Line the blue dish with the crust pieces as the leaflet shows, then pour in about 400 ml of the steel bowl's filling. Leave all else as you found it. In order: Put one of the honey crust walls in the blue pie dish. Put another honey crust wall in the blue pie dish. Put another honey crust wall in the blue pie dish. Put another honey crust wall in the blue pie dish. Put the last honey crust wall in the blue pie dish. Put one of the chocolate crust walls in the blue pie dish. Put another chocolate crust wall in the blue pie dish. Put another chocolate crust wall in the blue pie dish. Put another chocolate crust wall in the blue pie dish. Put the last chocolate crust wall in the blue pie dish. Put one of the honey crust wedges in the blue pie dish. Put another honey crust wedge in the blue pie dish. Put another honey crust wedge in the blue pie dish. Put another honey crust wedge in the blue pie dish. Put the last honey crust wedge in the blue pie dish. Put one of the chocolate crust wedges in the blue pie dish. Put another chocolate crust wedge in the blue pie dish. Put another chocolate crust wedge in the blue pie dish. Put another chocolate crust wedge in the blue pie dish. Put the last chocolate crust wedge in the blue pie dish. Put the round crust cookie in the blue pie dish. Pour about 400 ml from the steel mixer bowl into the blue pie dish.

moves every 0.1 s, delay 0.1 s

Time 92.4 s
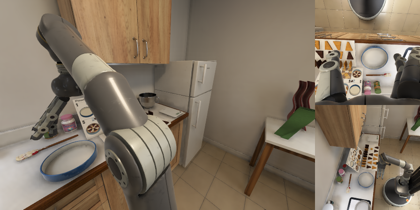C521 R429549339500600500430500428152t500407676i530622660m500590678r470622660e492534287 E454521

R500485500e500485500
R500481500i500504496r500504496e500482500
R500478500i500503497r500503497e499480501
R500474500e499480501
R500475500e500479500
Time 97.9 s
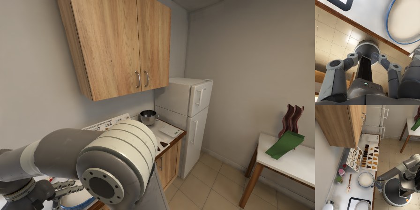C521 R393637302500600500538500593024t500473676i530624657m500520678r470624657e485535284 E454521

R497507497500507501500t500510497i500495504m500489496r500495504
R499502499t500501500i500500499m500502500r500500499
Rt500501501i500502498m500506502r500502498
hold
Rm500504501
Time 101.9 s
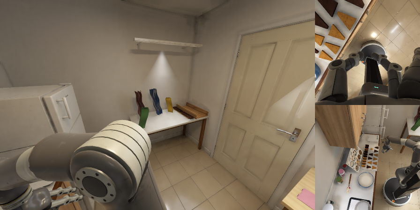C521 R391641300499600500550500587020t500477676i530625657m500521678r470625657e482536284 E454521

B551500500
B557500500
B561500500
B564500500
B563500500
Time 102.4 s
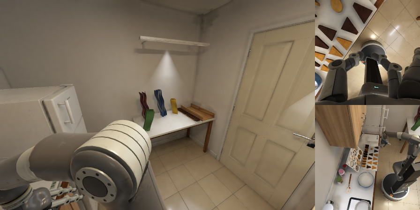C521 R391641300499600500550500587020t500477676i530625657m500521678r470625657e482536284 E454521

B559500500
B554500500
B547500500
B537500500
B527500500
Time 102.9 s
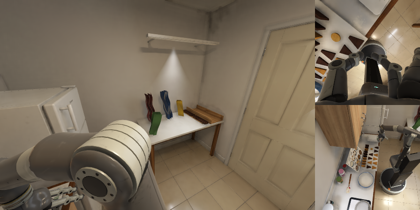C521 R392641300500600500550500587020t500477676i530625657m500521678r470625657e483536284 E454521

B515500500
B505500502
B500500508
B499500517
B500500526
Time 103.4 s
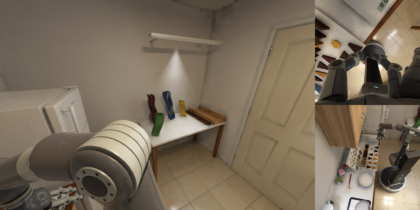C521 R391641300500600500550500587020t500477676i530625657m500521678r470625657e482536284 E454521

R500500499 B500500536
B500500545
B500500552
R499500499 B500500559
B500500566
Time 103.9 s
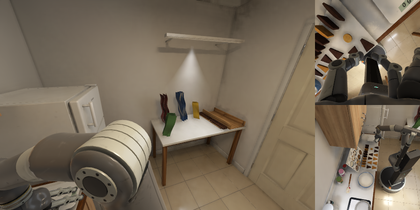C521 R391641300500600500550500587020t500477676i530625657m500521678r470625657e482536284 E454521

B500500571
B500500574
B500500576
B500500578
B500500579
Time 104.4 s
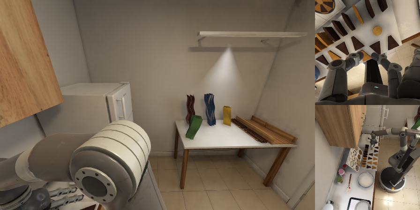C521 R391641300500600500550500587020t500477676i530625657m500521678r470625657e482536284 E454521

B500500577
B500500575
B500500571
B500500566
B500500561
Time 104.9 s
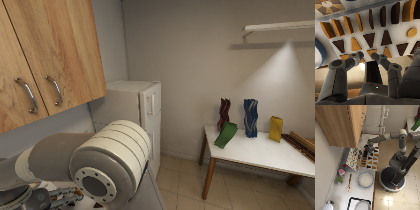C521 R391641300500600500550500587020t500477676i530625657m500521678r470625657e482536284 E454521

B500500554
B500500546
B500500538
R501500501 B500500529
B500500519
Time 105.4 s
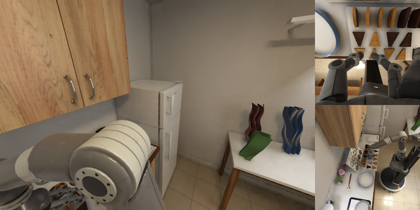C521 R391641300500600500550500587020t500477676i530625657m500521678r470625657e482536284 E454521

B500500510
R500500501
hold
hold
hold
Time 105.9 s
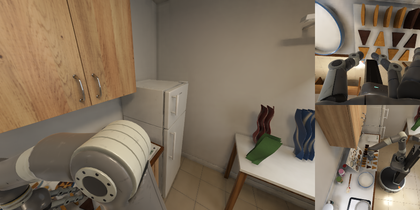C521 R391641300500600500550500587020t500477676i530625657m500521678r470625657e482536284 E454521

E509504
E533515
E565531
E598546
E622558
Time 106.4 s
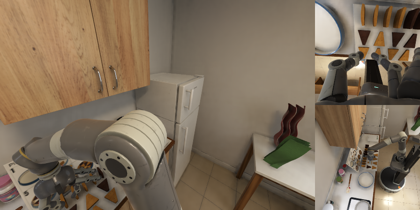C525 R406639318500600500564500577020t500477676i530625657m500521678r470625657e493534287 E464525

E634563
E632562
E615554
E586540
E550523
